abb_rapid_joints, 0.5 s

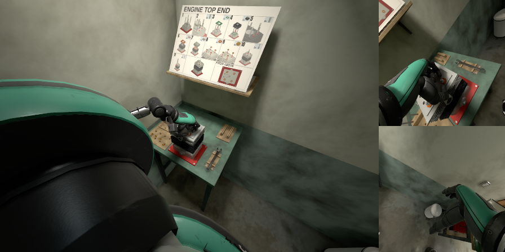R joints 18 73 28 112 78 -103 14, 378 -440 493, 0 0 -100, 100 0 0, 96, tips 15 -12 123, 21 106 124, 4 106 125, -13 107 122, -28 104 102. L joints -41 55 28 130 62 -51 -3, 352 330 184, 6 -4 -100, -93 35 -7, 14, tips 17 -26 107, 17 -67 108, 6 -43 71, -10 -41 62, -22 -40 56. Torso joints 406. Base. Head 43 45. Camera 64 56 641, 51 48 -71, 68 -73 -1
T_ROB_R: MoveAbsJ [17.7,72.8,28.3,112.4,77.6,-102.9,13.9], vmax, fine, tool0;
T_ROB_R: g_MoveTo 96.0;
T_ROB_R: Set_thumb [14.9,-12.0,123.1];
T_ROB_R: Set_index [21.1,105.6,124.2];
T_ROB_R: Set_middle [3.9,106.3,125.3];
T_ROB_R: Set_ring [-12.6,106.7,121.6];
T_ROB_R: Set_little [-28.2,104.4,102.2];
T_ROB_L: MoveAbsJ [-41.5,55.5,28.2,129.6,61.8,-51.0,-2.9], vmax, fine, tool0;
T_ROB_L: g_MoveTo 13.6;
T_ROB_L: Set_thumb [17.4,-26.4,106.8];
T_ROB_L: Set_index [17.3,-66.8,108.4];
T_ROB_L: Set_middle [6.5,-43.3,71.4];
T_ROB_L: Set_ring [-9.8,-41.2,61.8];
T_ROB_L: Set_little [-21.9,-40.5,56.0];
Set_torso [405.8];
Set_base [0.0,0.0,0.0];
Set_head [43.0,44.9];

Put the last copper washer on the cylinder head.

T_ROB_L: MoveAbsJ [-41.5,55.5,30.1,130.6,62.7,-52.7,-2.5], vmax, fine, tool0;
T_ROB_L: g_MoveTo 13.9;
T_ROB_L: Set_thumb [17.3,-25.8,106.8];
T_ROB_L: Set_index [16.9,-67.5,107.5];
T_ROB_L: Set_middle [6.5,-43.3,73.7];
T_ROB_L: Set_ring [-9.8,-41.2,65.4];
T_ROB_L: Set_little [-21.5,-40.0,58.6];
Set_base [0.1,0.0,0.0];
